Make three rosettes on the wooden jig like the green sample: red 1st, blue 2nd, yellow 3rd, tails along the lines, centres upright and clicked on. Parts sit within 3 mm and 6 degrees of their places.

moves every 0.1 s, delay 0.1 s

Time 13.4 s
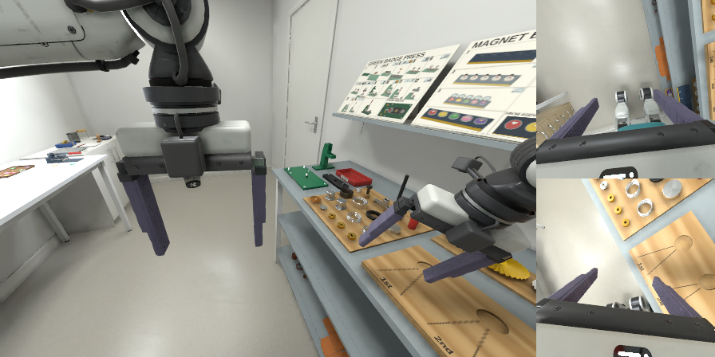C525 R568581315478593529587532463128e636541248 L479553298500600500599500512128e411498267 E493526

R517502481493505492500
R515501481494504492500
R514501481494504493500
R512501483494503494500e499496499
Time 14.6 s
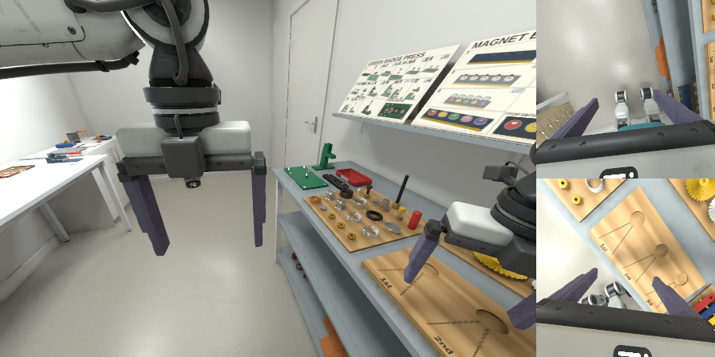C525 R582582297505599509586501448128e636539247 L479553298500600500599500512128e411498267 E493526

hold
hold
hold
B501500496
B505500487
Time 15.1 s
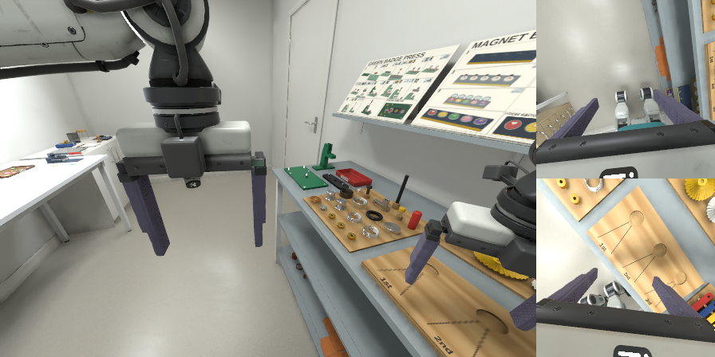C525 R583582296505600509586500449128e636539248 L479553298500600500599500512128e411498267 E493526

R500501500 B510500475
R501501500 B514499464
L501500501 B518499453
B521499444
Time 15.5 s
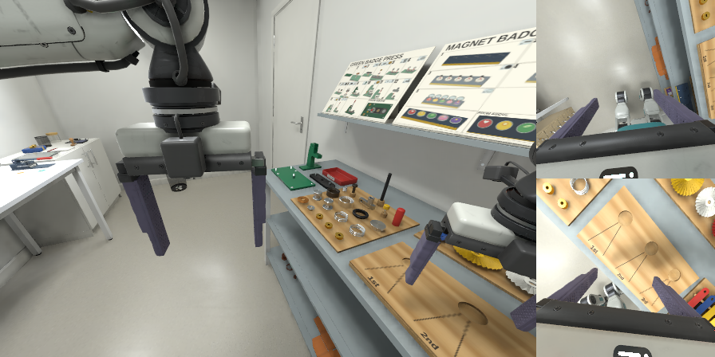C525 R583582296505599509586500449128e635539249 L479553298500600500599500512128e411498265 E493526

B524499437
R500500500 B527498431
B528498426
R501501500 B529498424
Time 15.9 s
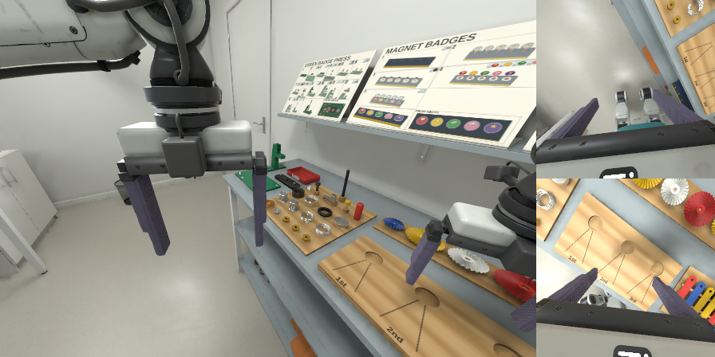C525 R583582296505599509586500449128e635539249 L479553298500600500599500512128e410498263 E493526

L501500500 B529498423
B529498424
B527498428
B525498433
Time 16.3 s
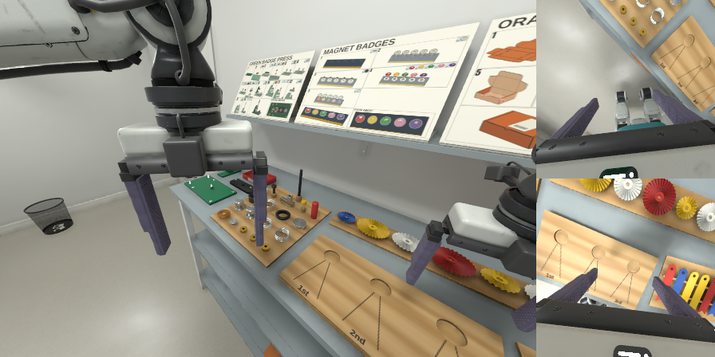C525 R583582296505600509586500449128e635539249 L479553298500600500599500512128e410498263 E493526

B523499439
B520499447
B516499457
L499500499 B512500468
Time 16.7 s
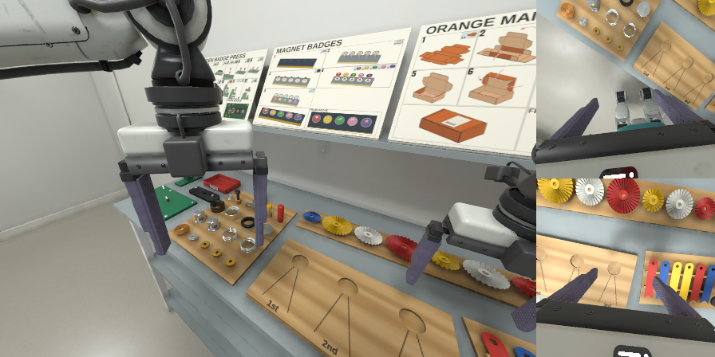C526 R583582296505600509586500449128e635539248 L479553298500600500599500512128e411498265 E493526

R499499500 B508500479
B504500490
hold
hold
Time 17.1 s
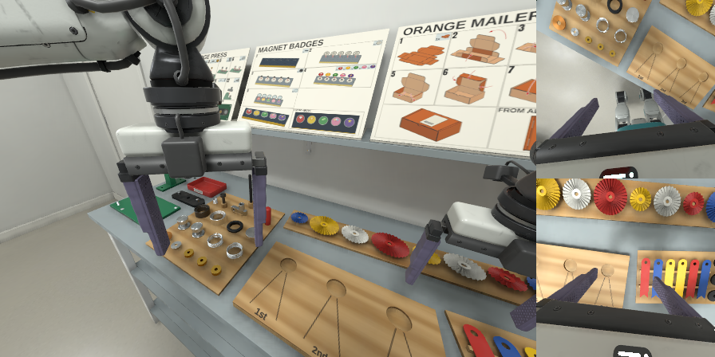C526 R583582296505600509586500449128e636539247 L479553298500600500599500512128e412498267 E493526

hold
hold
hold
E487506
E460518
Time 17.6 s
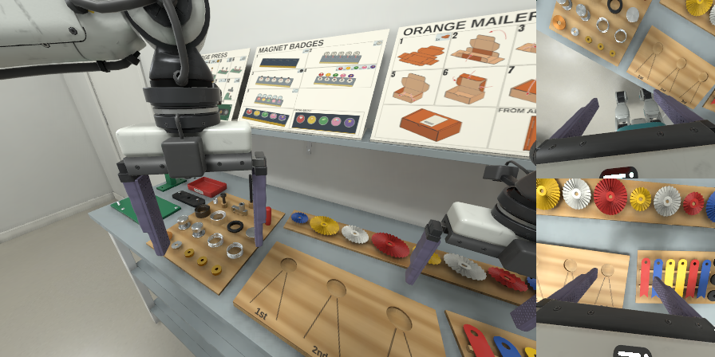C525 R583582296505600509586500449128e636539247 L479553298500600500599500512128e411498268 E493526

E425533
E395546
E379554
E379554
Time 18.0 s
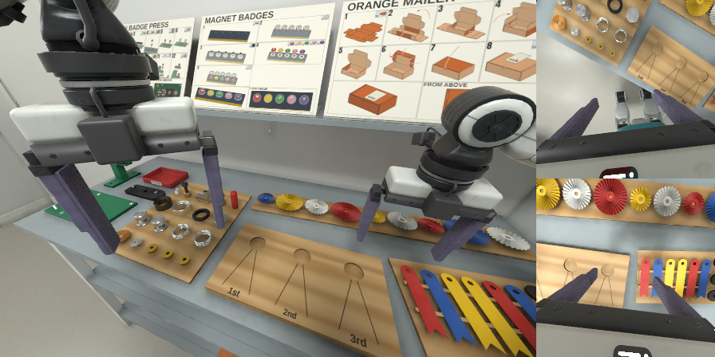C532 R561579316503600510596500473128e625536282 L461550291500600500593500537128e404495244 E478532

E397546
E429532
hold
hold
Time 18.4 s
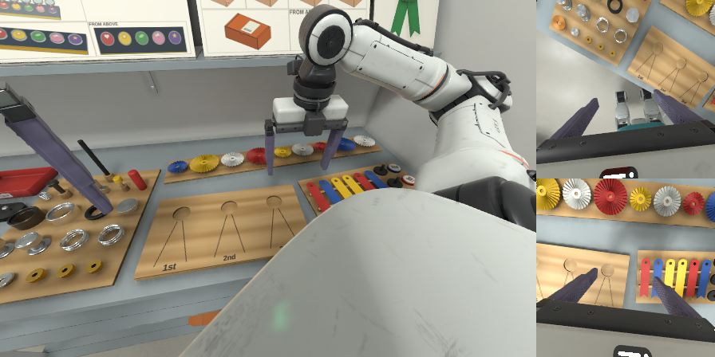C544 R514574335498600510598500519128e587532335 L436545268500600500566500575128e406490200 E451544

hold
hold
hold
hold
R502500500500500500460 L499500499
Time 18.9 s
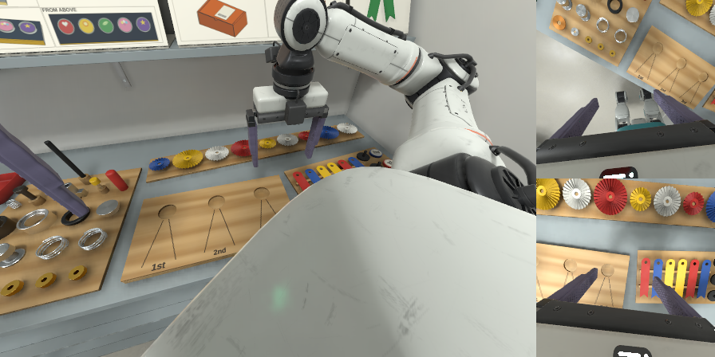C545 R509574336497600510597500524128e581531340 L434545265500600500562500579128e408490195 E448546

R510501501500500500460 L494500493500498500500
R522503502499500500460 L487500486500495500500
R536504503 L478500476500492500500
R548506503499500499500 L470500468500490500500
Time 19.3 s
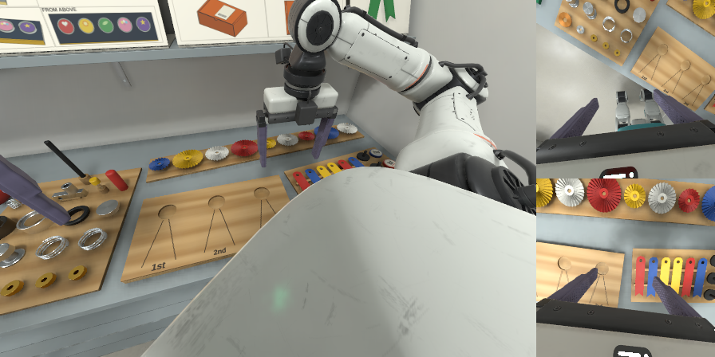C545 R515574337497600509597501525120e585534337 L430545260500600500558500582128e406491192 E448546

R553507503498500499460 L466500463500489500500e491508459
R554507504498500499460e538519455 L466500463500488500500e494508459
R555507505498500498460e538506449 L471500468499490500500e496509466
R556507505499500498475e533498446 L477500474499492500500
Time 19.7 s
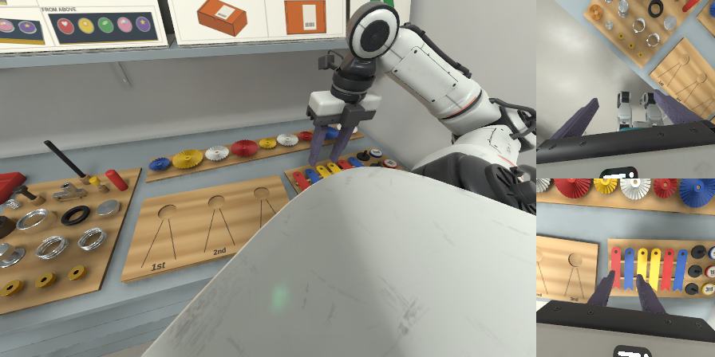C546 R538577339497600506597501525039e602546320 L416545245500600501543499590128e402494174 E448546

R556507505499500498500e529493444 L484500483499494500500
R556507504498500498500e524484444 L490500489499496501500
R555506504e517477447 L494500494
R555506505499500499500e512476452 L496500497500499500500
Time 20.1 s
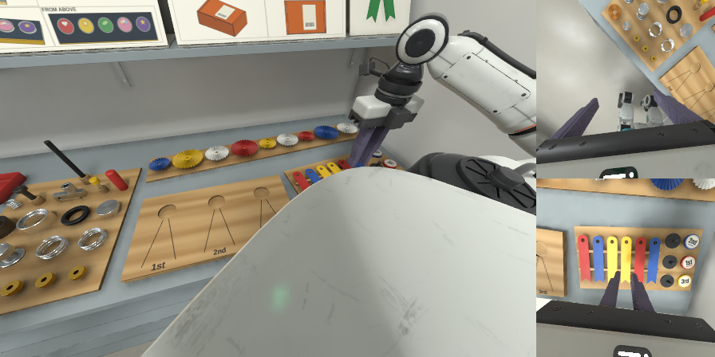C545 R563581341498600503597501525025e615543296 L409545237500600500536500593128e402497166 E448546

R555508505499500499500e506485462
R553510505499500499500e504497472
R547513504499500499500e502503480
R539516503e501505486 Le500501501
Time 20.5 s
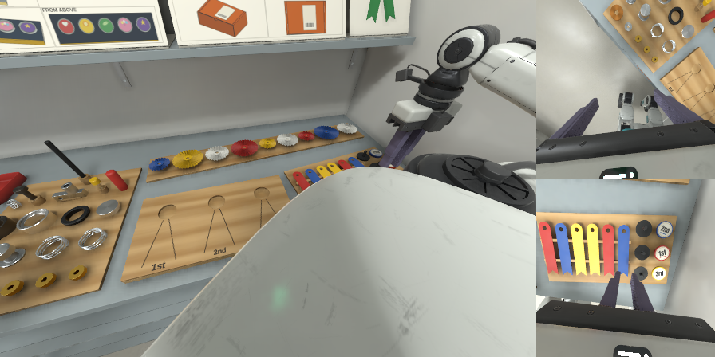C545 R586584343499600501597501525025e619536278 L408545237500600500535500594128e401498165 E448546

R525515502e500506491
R512513501500500499500
R504509501
R501505501500500499500
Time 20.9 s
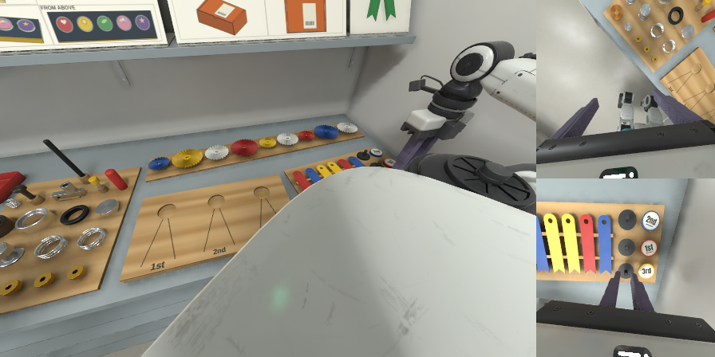C545 R596590344499600500597501525025e619538274 L409544237500600500535500594128e401497165 E448546

R500503500
hold
R500501500
hold
hold
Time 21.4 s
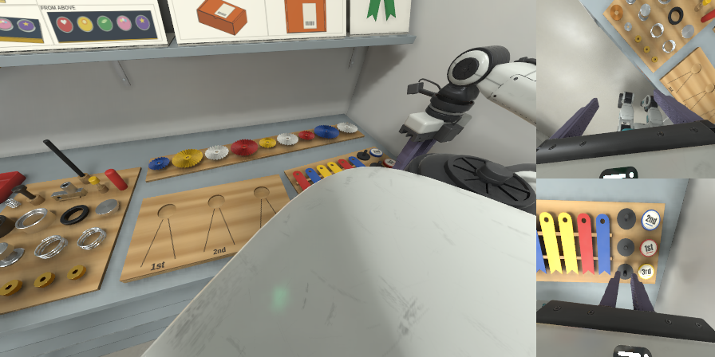C545 R596591344500600500597500525025e619538274 L409544237500600500535500594128e402497165 E448546

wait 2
R499507500
R498513500
R499515500
R499514501
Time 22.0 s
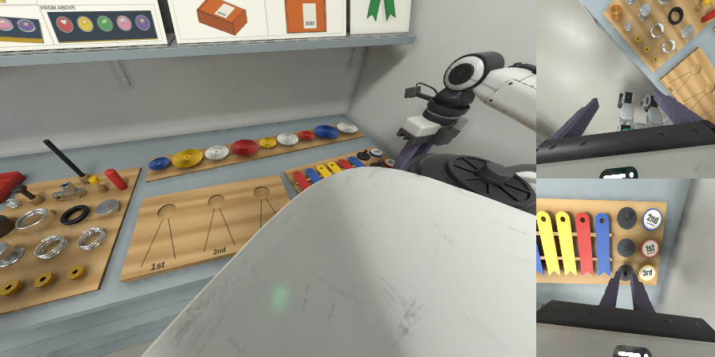C545 R596594344500600500597500525025e619539273 L409544237500600500535500594128e402497165 E448546

R500510500
R500506500
hold
hold
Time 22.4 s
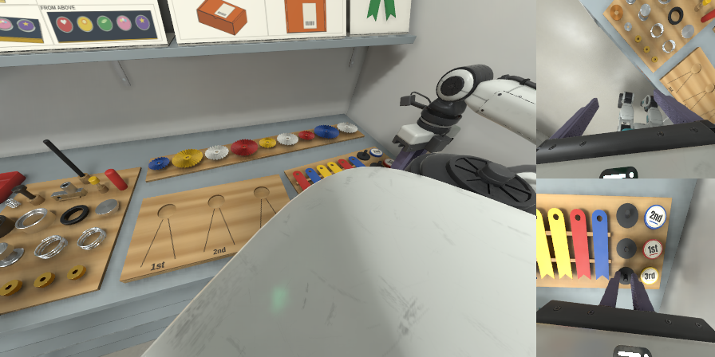C545 R595599344500600500597500525025e619540273 L409544237500600500535500594128e401497165 E448546

R500500500500499500476
hold
R500500500500500500500
hold
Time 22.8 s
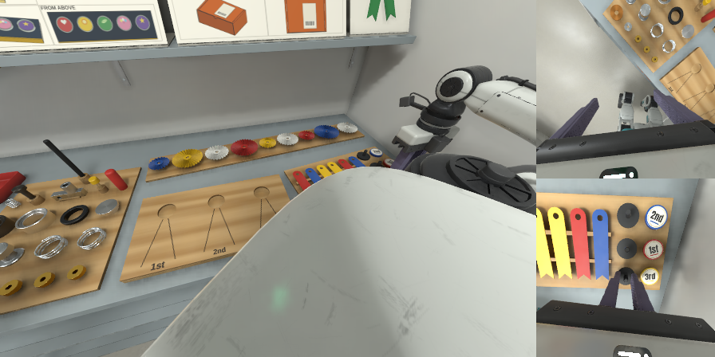C545 R595599344500600500597500526025e619540273 L409544237500600500535500594128e401497165 E448546

hold
hold
hold
hold
R500490500
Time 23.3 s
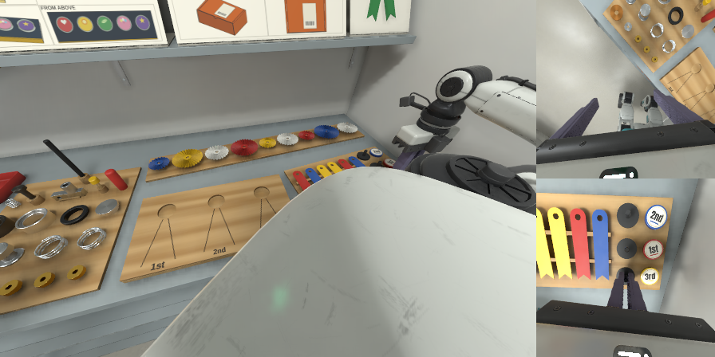C545 R595599344500600500597500525009e619540273 L409544237500600500535500594128e401497165 E448546

R499479500e500496503
R492474499e500495506
R483474497e500493509
R469481494e500494511
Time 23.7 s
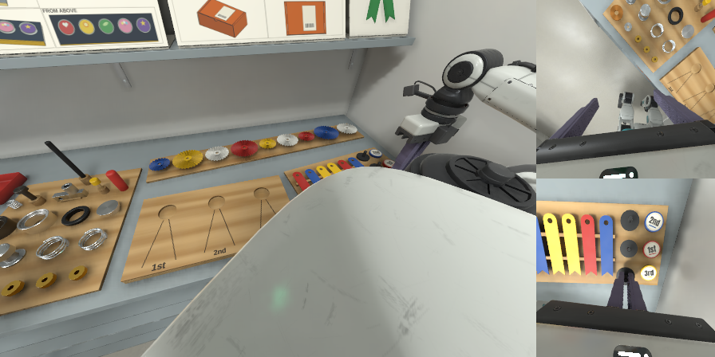C545 R593591344500600500597500525009e619539274 L409545237500600500535500594128e401498165 E448546

R457489492e499495517
R451495491e499497519
R449499491e497490523
R447500491e496482526
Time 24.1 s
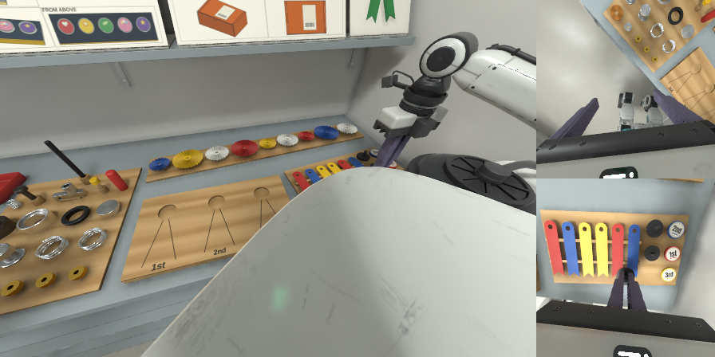C545 R574586340501600501597499525009e619537281 L409545237500600500535500594128e401498165 E448546

R446501490
R446501490
R446500491
R446500491
